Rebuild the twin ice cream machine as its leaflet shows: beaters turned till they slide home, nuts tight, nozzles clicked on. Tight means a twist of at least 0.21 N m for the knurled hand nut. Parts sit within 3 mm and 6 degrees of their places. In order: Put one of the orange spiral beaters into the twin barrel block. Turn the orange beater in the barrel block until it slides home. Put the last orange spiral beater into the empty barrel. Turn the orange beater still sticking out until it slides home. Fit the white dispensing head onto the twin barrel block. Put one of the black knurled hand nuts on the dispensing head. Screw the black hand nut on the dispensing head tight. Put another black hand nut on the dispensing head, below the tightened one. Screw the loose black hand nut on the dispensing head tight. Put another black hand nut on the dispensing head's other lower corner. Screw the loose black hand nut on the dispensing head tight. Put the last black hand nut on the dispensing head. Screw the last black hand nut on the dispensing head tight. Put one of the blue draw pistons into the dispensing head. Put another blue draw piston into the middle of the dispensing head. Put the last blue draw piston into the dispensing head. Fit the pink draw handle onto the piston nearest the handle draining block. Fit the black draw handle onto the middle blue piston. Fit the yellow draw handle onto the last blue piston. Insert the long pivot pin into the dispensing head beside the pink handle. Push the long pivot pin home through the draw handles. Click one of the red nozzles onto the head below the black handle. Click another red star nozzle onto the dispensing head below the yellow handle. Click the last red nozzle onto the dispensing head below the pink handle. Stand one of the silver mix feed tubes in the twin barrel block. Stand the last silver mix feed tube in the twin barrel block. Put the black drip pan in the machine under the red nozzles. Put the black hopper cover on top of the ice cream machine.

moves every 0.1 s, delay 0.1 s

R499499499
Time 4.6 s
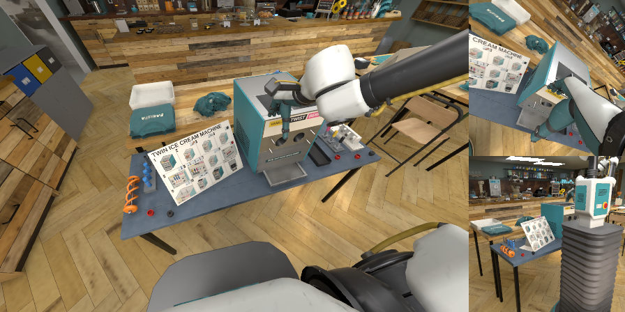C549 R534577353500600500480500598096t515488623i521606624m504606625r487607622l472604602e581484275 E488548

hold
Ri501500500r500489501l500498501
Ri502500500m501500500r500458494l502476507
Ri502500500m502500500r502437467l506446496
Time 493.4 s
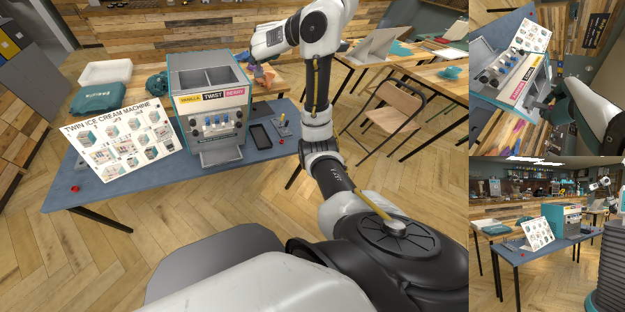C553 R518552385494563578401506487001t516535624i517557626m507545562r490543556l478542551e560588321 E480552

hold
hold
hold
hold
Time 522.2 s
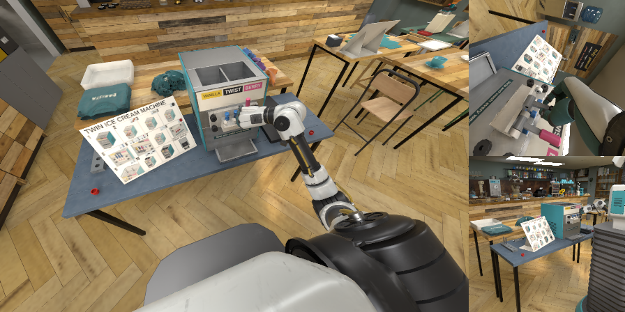C554 R506605381469546583408505462001t516535624i516557625m507545563r490543556l478542551e572615288 E480552

hold
hold
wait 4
R500498499
hold
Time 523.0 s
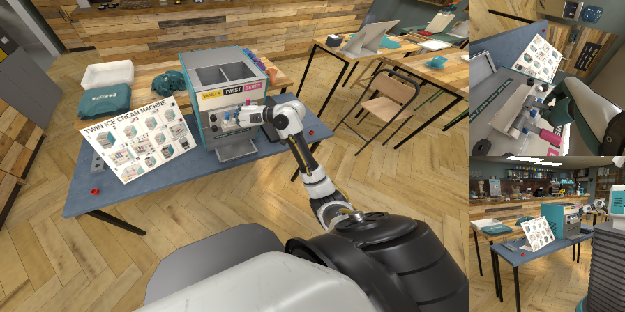C553 R506605381469546583408505462001t516535624i516557625m507545563r490543556l478542551e571615288 E480552

hold
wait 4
R499498499499499501500
R499499500498499504500
R499499502498499504500
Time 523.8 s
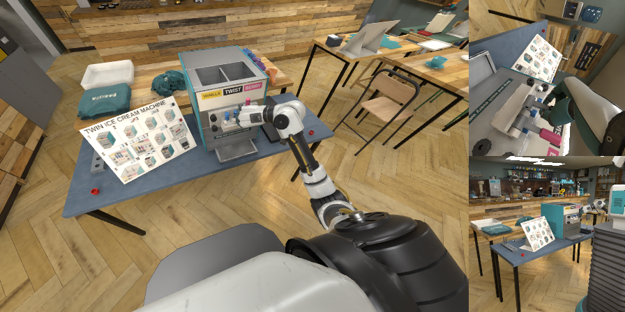C553 R506605381468547582408504461001t516535624i516557625m507545563r490543556l478542551e573614289 E480552

R498499503499500503500
R498498504
R497498504
R497498504
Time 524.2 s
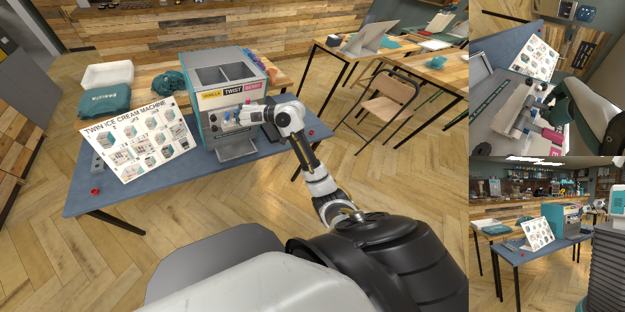C553 R506605383466547582408500461001t516535624i516557625m507545563r490543556l478542551e572614290 E480552

R497498504
R497499505
R497499505
R497499504
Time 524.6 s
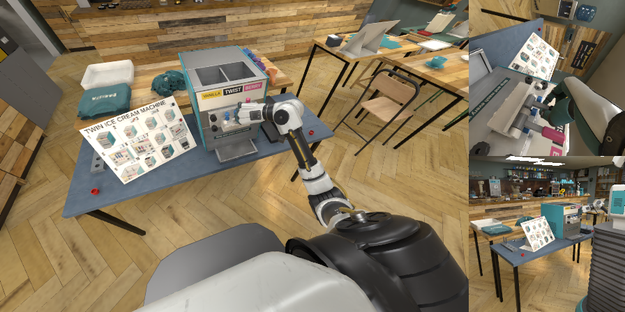C553 R505605385466546582408500461001t516535624i516557625m507545563r490543556l478542551e569615291 E480552

R497499504
R498499504
R498499503
hold
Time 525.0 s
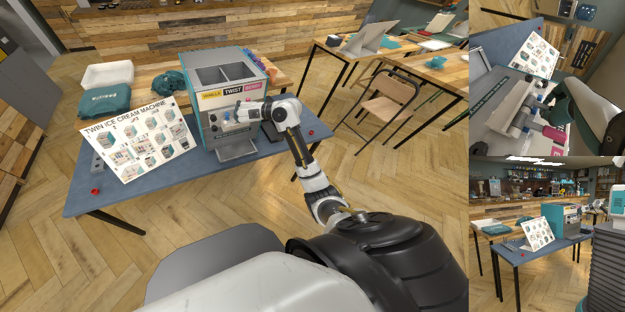C553 R504605387466546582408500461001t516535624i516557625m507545563r490543556l478542551e567615293 E480552

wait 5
R499499500
hold
R498498501
R498498501
R498498501
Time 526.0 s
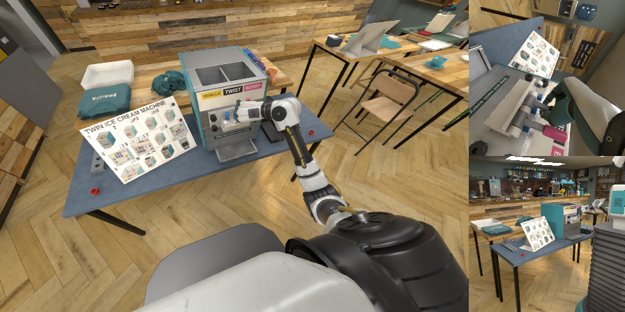C553 R504605388466547582408500461001t515535624i516557625m507545563r490543556l478542551e566615293 E480552

hold
R499498500
hold
hold
R499498499
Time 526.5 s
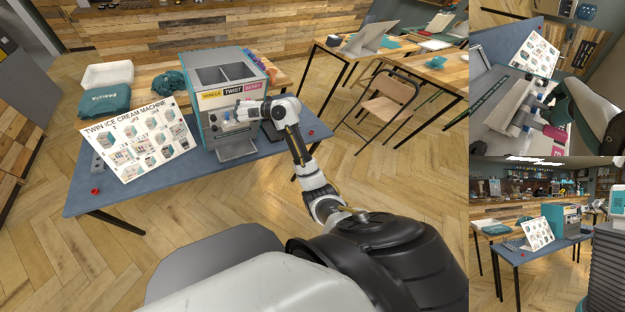C553 R504605388466547582408500461001t516535624i516557625m507545563r490543556l478542551e566615293 E480552

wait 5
Rt500506499i501493498
R499499500t499500500i500499500
R499499499t500498500i500502500
Rt500496500i499504500
R499498498t500495500i499507500m500500502r500499502l500499501
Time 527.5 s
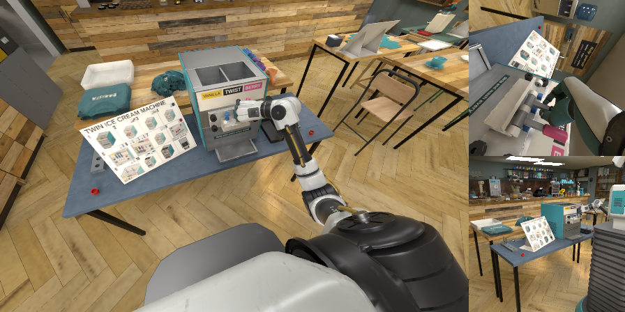C553 R504605388466547582408500461004t515533624i516559625m507545563r490543556l478542551e566615293 E480552

R500497498t500495500m500501504r501496503l501497503
R502495493t500498500m500499504r500499505l501498505
R505492488t500499500m500498507r500499503
R509488480r500501505l500500502
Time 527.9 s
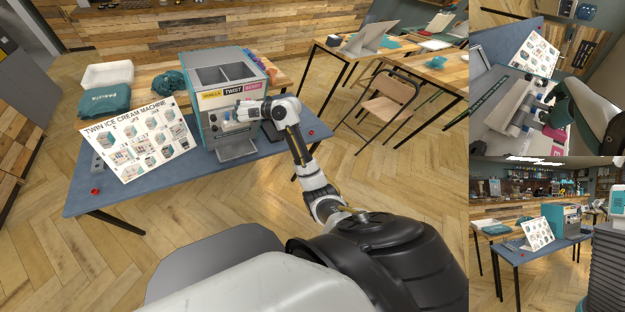C554 R504604387466547582408500461011t515529624i515565626m507545567r490541560l479539555e569614292 E480552

R513487476499502499500m499501504l500501503
R521497479497509497500m499500502r500501503l500500504
R530509487494517496500m500500502r500500502l500500503
R539520492492525495500m500500502
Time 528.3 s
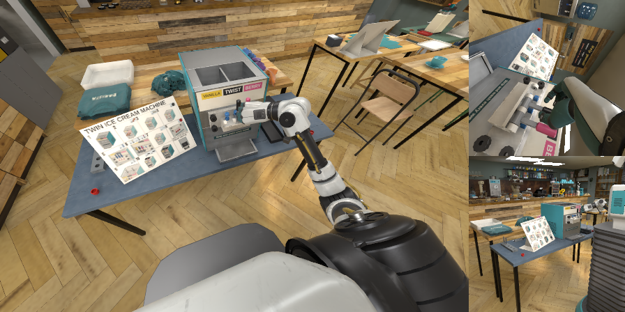C553 R512602379474550583405502469011t515528624i515566626m506544572r490542564l478539559e581611286 E480552

R546524494491529494500m500500502r500499501
R551527493492531494500r500499501
R553527492493532495500
R555528490494533496500
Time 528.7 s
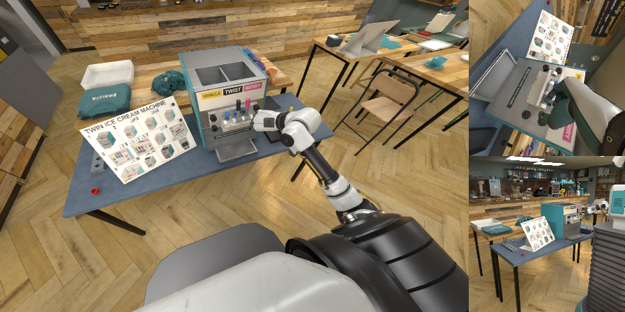C553 R532613377509560579400507507011t515528624i515566626m506543574r490540566l478539559e590610275 E480552

R556527489495533496500
R557528487496533496500
R558528486497533496500
R558528485498533497500
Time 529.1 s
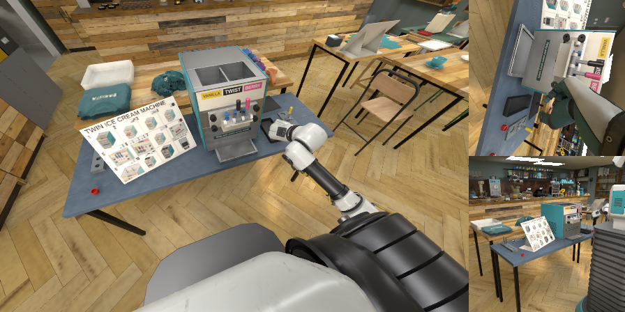C553 R556624372544564563413513548011t515528624i515566626m506543574r490540566l478539559e597607265 E480552

R558527484500532497500
R558527483501531497500
R558527482502531497500
R558526480504530497500
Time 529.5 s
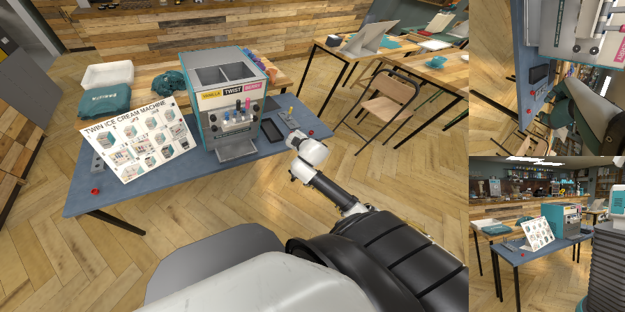C553 R580636365568563538441515580011t515528624i515566626m506543574r490540566l478539559e602602259 E480552

R559526478505529497500
R559524477506528497500
R558523477507526498500
R552520478507523498500
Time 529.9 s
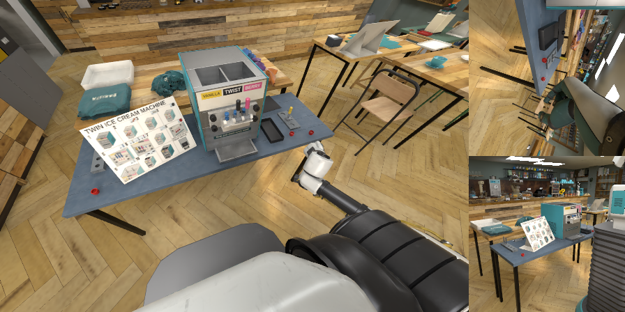C553 R604646355580559513477509597011t515528624i515566626m506543574r490540566l478539559e606598255 E480552

R544516481506519498500
R532511486505514499500
R521507490504510499500
R510503495
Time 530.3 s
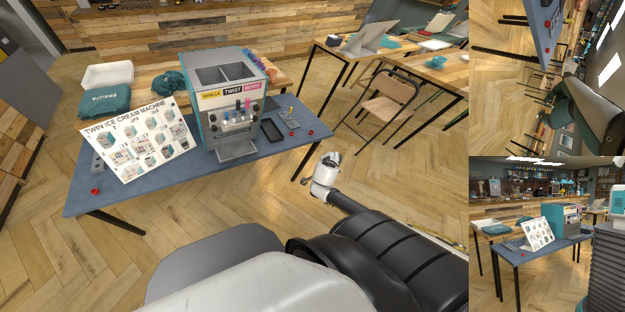C553 R620652348582558499501501600011t515528624i515566626m506543574r490540566l478539559e607596253 E480552

hold
R500498500500500500500
R499498500
hold
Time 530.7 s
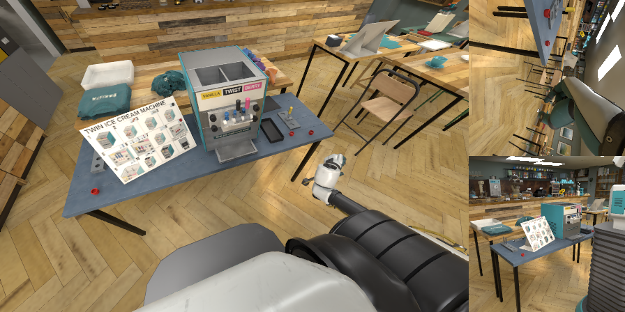C553 R622653347582557497504500600011t515528624i515566626m506543574r490540566l478539559e607596253 E480552

B502498502
B507491509
B514481519
B522471529
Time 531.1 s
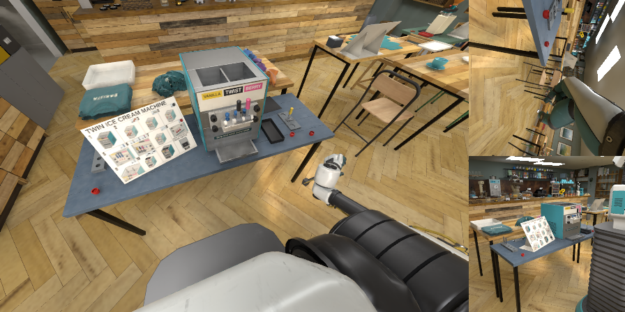C553 R623652348582557497504500600011t515528624i515566626m506543574r490540566l478539559e609597258 E480552

B529463538
B534457544
B538452550
B540450552
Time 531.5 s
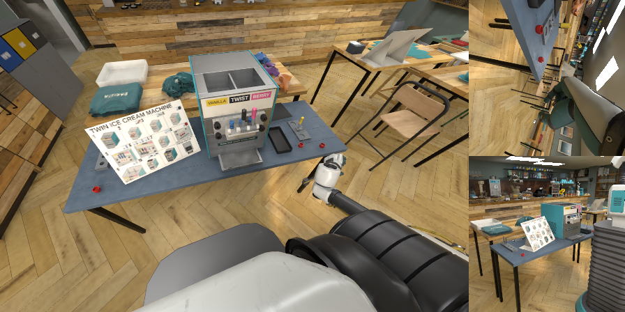C553 R622653348582557497504500600011t515528624i515566626m506543574r490540566l478539559e608597259 E480552

B540451553
B539452551
B536455547
B531461541
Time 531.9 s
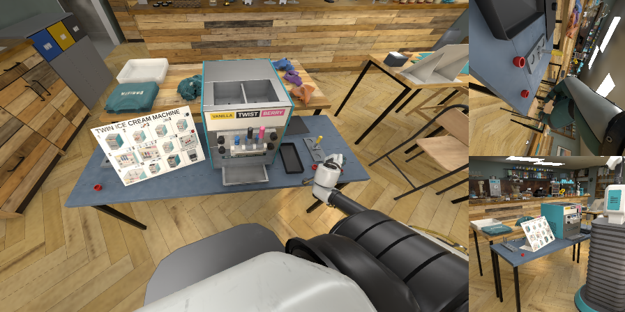C553 R622653347582557497504500600011t515528624i515566626m506543574r490540566l478539559e607596257 E480552

B525468533
B518477524
B511486514
hold
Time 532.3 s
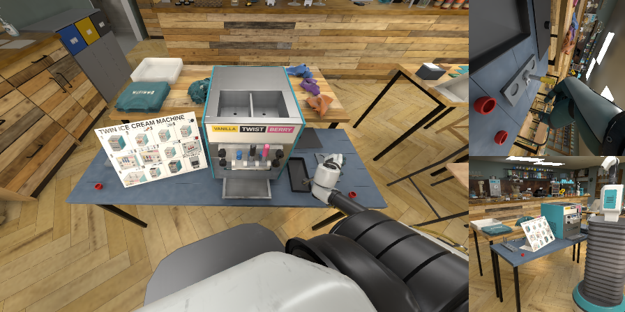C554 R621653346582557497504501600011t515528624i515566626m506543574r490540566l478539559e606596252 E480552

hold
hold
hold
hold
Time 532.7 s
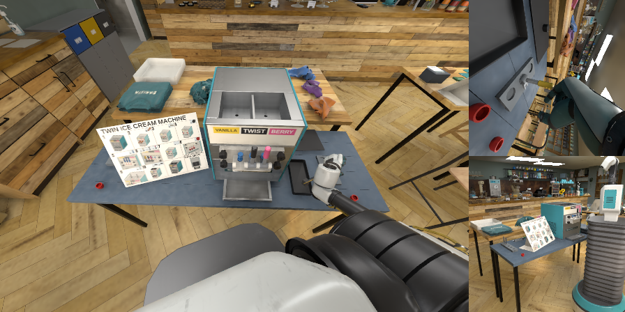C553 R622652347582557497504500600011t515528624i515566626m506543574r490540566l478539559e607596254 E480552

hold
hold
hold
hold
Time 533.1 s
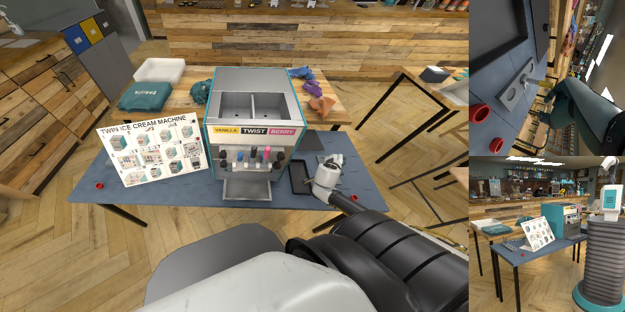C553 R622653347582557497504500600011t515528624i515566626m506543574r490540566l478539559e607596253 E480552

hold
hold
R492501507499499502500t500498501i500502500
R485504514499498503500
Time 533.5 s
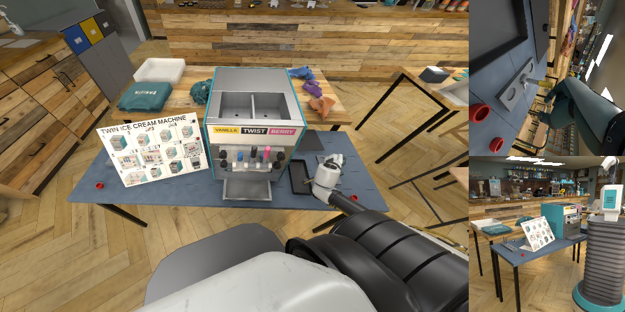C553 R622653347582557497504500600011t515528624i515566626m506543574r490540566l478539559e606597253 E480552

R479504523
R479502528500499501500
R485498530500500500500
R494495527500500498500
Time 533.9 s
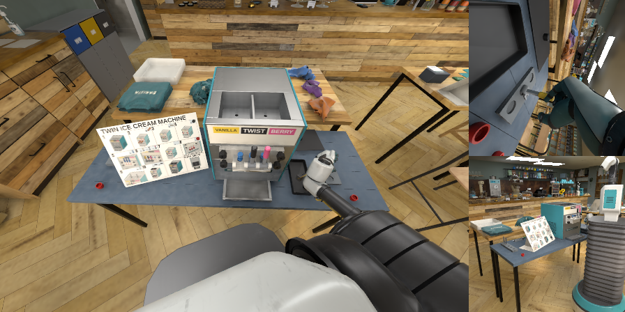C553 R615655356580560498502501600014t515526625i515567626m506544574r490540566l478539559e594610259 E480552

R501494522501500497500
R503494516502501498500
R502495509
hold
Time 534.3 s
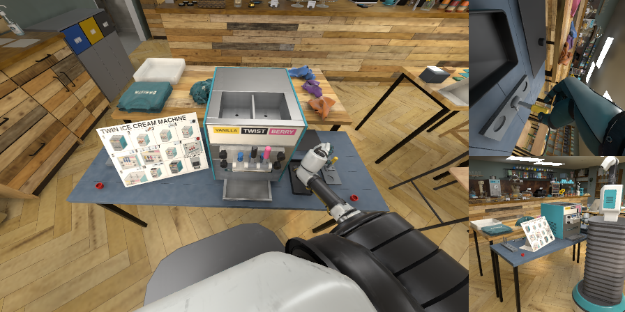C553 R615653364582558497503500600014t515526625i515567626m506544574r490540566l478539559e590613264 E480552

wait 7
R499498500
hold
hold
hold
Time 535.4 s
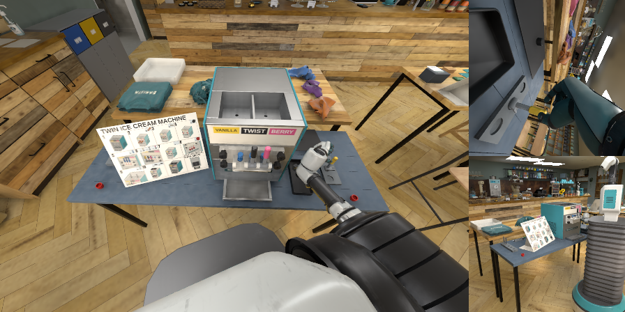C553 R615653365582558498503500600014t515526625i515567626m506544574r490540566l478539559e590613264 E480552

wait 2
R501504500
R503510499500501499500
R505517499
R506520499499502500500
R507518499
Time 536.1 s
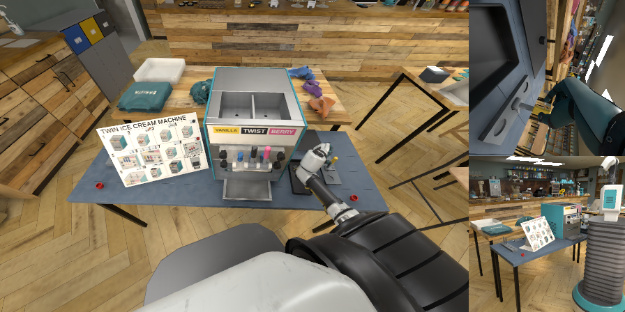C553 R617658365582557496504500600014t515526625i515567626m506544574r490540566l478539559e587615265 E480552

R508515499
R510511498
R510508498
R509505499
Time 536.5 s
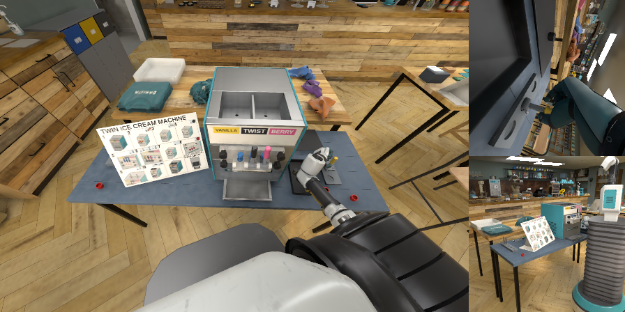C553 R621664364582557495505501600014t515526625i515567626m506544574r490540566l478539559e586616265 E480552

R506503499
R503500500
hold
hold
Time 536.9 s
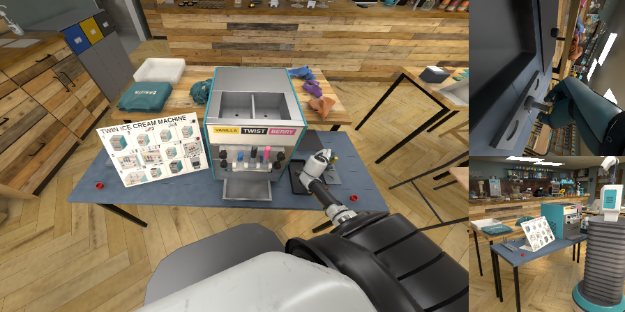C553 R623666364582557495505501600014t515526625i515567626m506544574r490540566l478539559e586615266 E480552

hold
Rt500507500i500494500
hold
Rt500507500i500494500
Rt500506500i501494500
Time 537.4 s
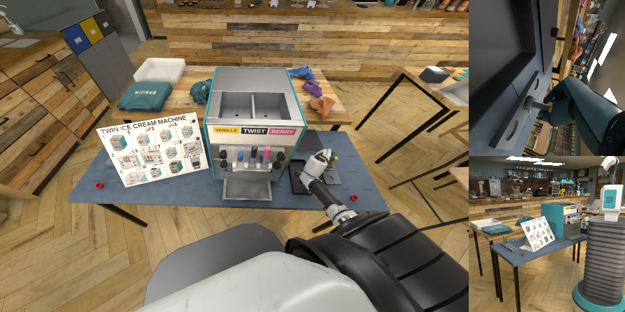C553 R623666364582557495505501600005t515533625i515562626m506543574r490540566l478539559e586615266 E480552

Rt500506500i501494500
Rt500507500i501494500
Rt501505498i501495498
Rt501511496i501489496m500500497r500500498l501500498
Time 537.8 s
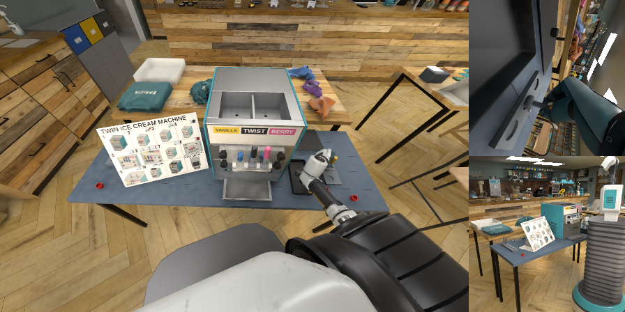C553 R623666364582557495505501600001t515536626i516559627m506543574r490540566l478539559e586615266 E480552

Rt502516493i503485493r500500497
Rm500500497r500500497l501501497
Rm500500497r500500497
Rm500500497r500500497l501500498
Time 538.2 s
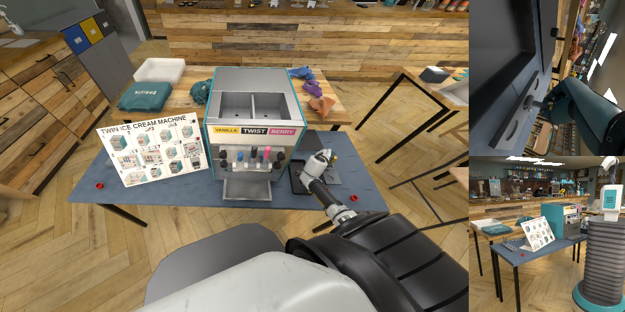C553 R623666364582557495505501600000t515537624i517558625m506544571r490540562l479540556e586615266 E480552

Rt501514495i501485495m500500497r500500497l500500498
hold
Rm500500497r500500497l500500498
R499498499
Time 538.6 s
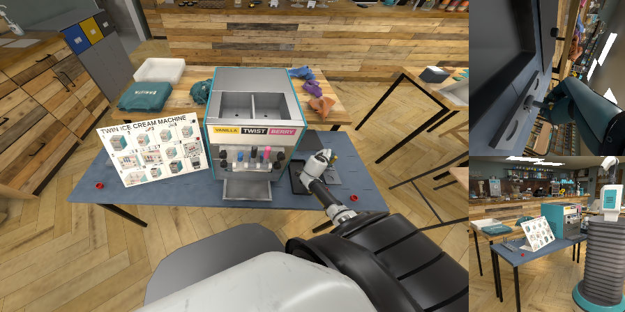C553 R623666364582557495505501600000t515537624i516558626m506544567r490540559l479540554e586615266 E480552

R499493499t502514495m500500497r500501498l500501498
R499487500
R499478502m500501497r499501499l500501498
R497471505500498499500
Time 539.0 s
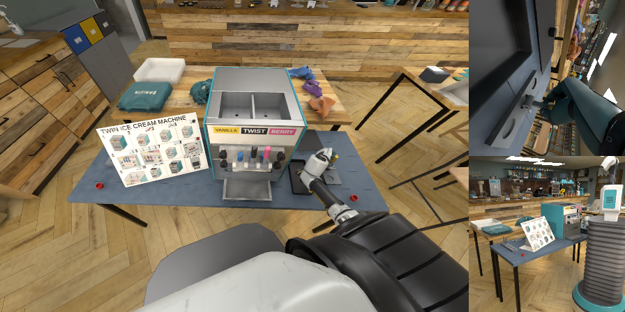C553 R623662364582558495505501600000t515537624i516558626m506544564r490541557l478541552e589614265 E480552

R492461517500493499500r500501499l500501499
R487452528500487499500
R483446536500484499500
R482443537500483499500r499501499
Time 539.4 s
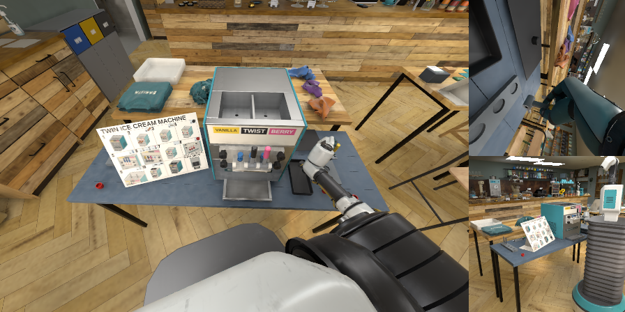C553 R619645374582556507491501600000t515537624i516558626m506545563r490542556l478542551e595607269 E480552

R481442536501483499500
R481441534501482498500
R480442532501482498500
R480440531502482498500
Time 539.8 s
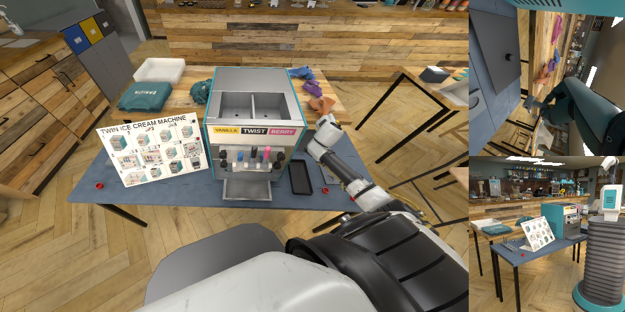C553 R612622389579554527467501594000t515537624i516558626m506545563r489543556l478542551e601597276 E480552

R478439529502481498500
R476440526503482498500
R473440522503482497500
R470441518504482496500
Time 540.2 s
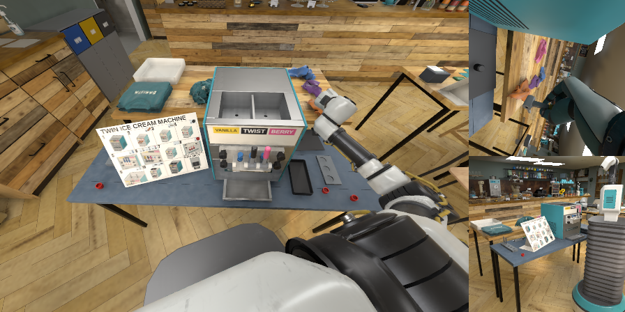C554 R602599401572551548445499583000t515537624i516558626m506545563r489543556l478542551e605587283 E480552

R465441513506482495500
R461443509507483495500
R457446505508485494500
R454448502509485494500
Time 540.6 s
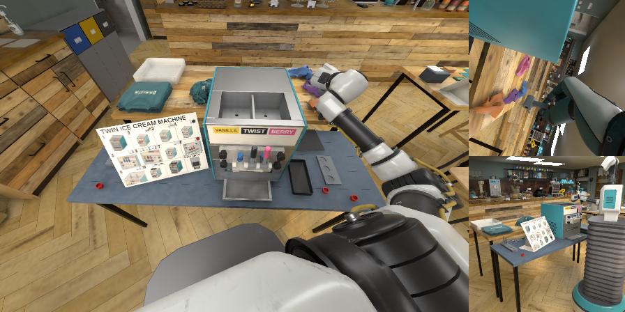C553 R587576406561540568427497568000t515537624i516558626m506545563r489543556l478542551e603584289 E480552

R451451498511486494500
R451454496513487494500
R454460494513488495500
R461466494511490496500
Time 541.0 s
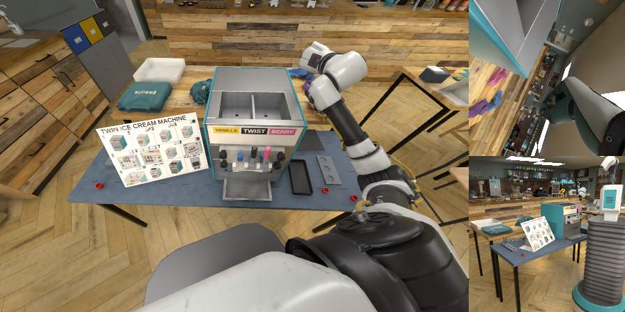C554 R568558405550524583415494553000t515537624i516558626m506545563r489543556l478542551e593592296 E480552

R470475494508493497500
R479483496506495499500
R489491497
R496495498502499500500
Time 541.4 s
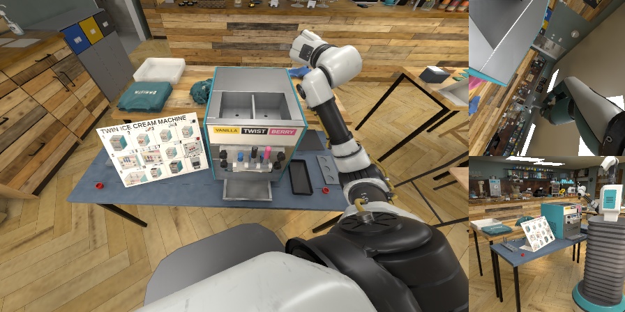C554 R559550404544515589411492545000t515537624i516558626m506545563r489543556l478542551e587596299 E480552

hold
hold
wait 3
R498498499
hold
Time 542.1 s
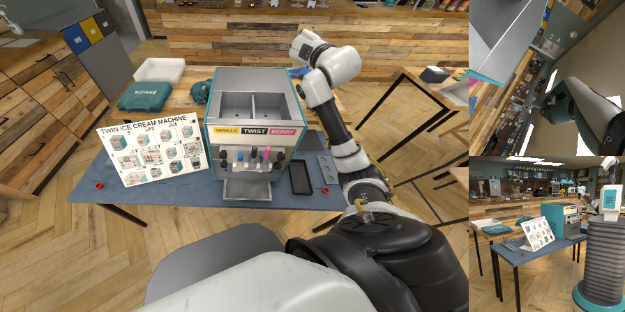C554 R559550404544514589411491545000t515537624i516558626m506545563r489543556l478542551e587596299 E480552

hold
hold
B499502498
B496507494
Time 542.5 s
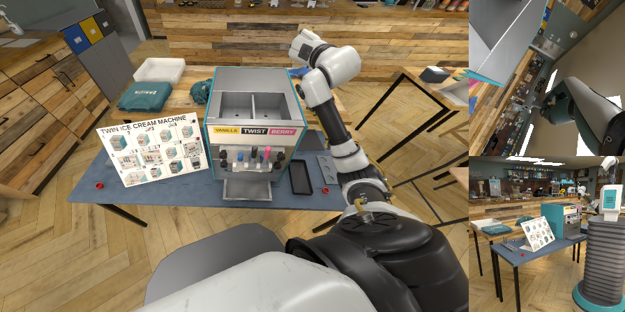C554 R559550404544515589411491545000t515537624i516558626m506545563r489543556l478542551e586596299 E480552

R498497497 B491515487
B487524480
B483532474
B479539469
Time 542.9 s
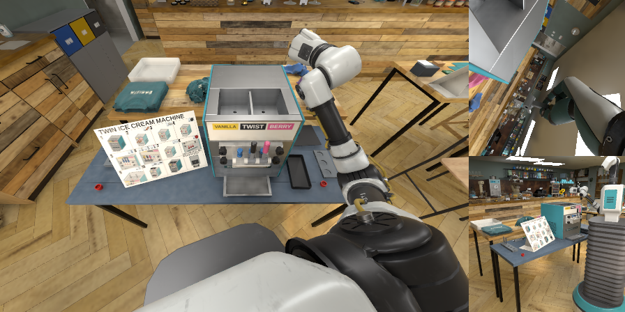C554 R558550402544514589411491545000t515537624i516558626m506545563r489543556l478542551e585596298 E480552

B476545463
B474549459
B473551457
B473552456
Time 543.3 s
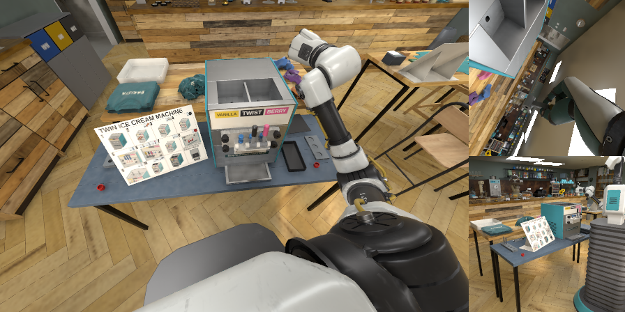C554 R558550403544514589411491545000t515537624i516558626m506545563r489543556l478542551e586596299 E480552

B473552457
B473552458
B475549460
B477544463
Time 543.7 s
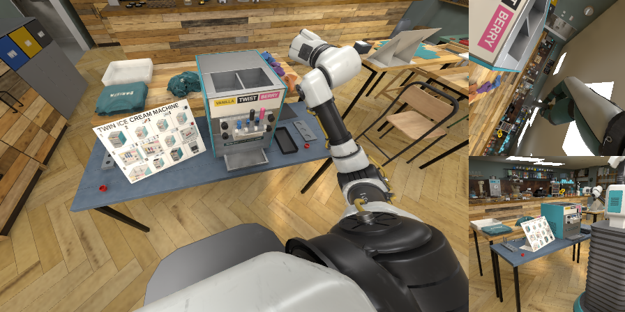C553 R559550404544514589411491545000t515537624i516558626m506545563r489543556l478542551e587596300 E480552

B479539467
B482532473
B486526478
B490518485
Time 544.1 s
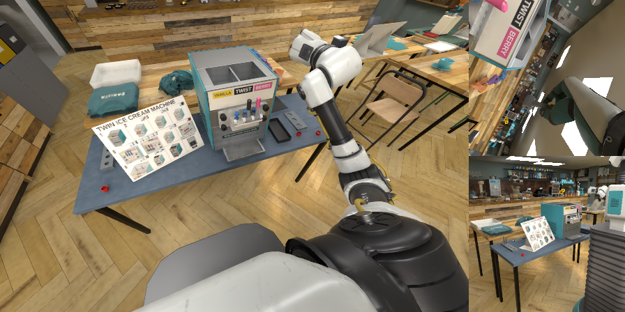C553 R559550404544514589411491545000t515537624i516558626m506545563r489543556l478542551e588596300 E480552

B495509492
hold
hold
hold
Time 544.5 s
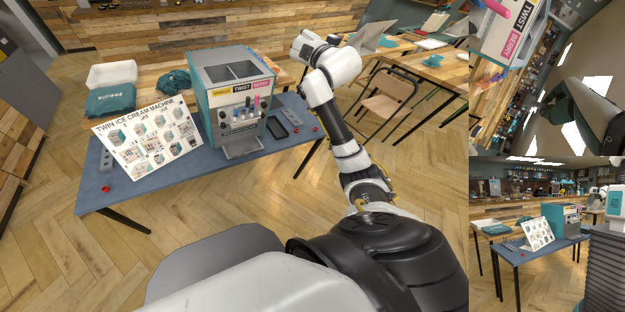C553 R559551404544515589411491545000t515537624i516558626m506545563r489543556l478542551e588595299 E480552

hold
hold
hold
hold
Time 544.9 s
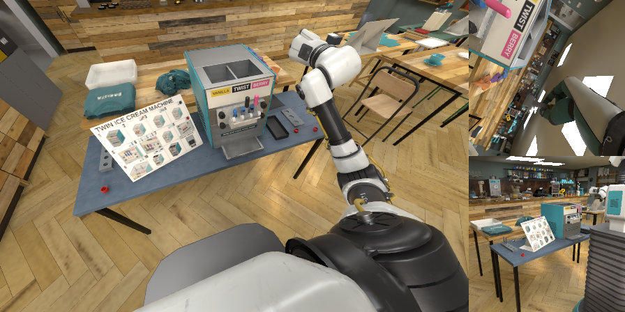C553 R559550403544514589411491545000t515537624i516558626m506545563r489543556l478542551e587596299 E480552

hold
hold
hold
R497499498
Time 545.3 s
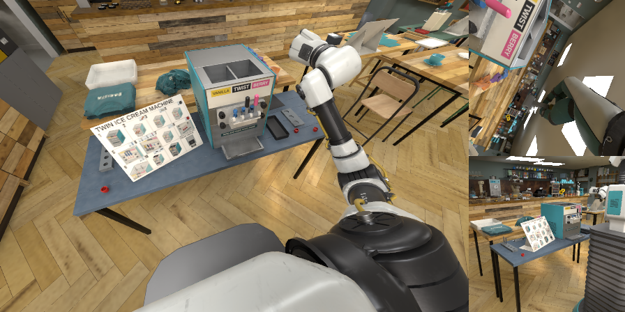C554 R559550404544515589411491545000t515537624i516558626m506545563r489543556l478542551e587596299 E480552

R492505494497497499500
R485515489493494498500
R477526482488490496500
R470534476484487495500
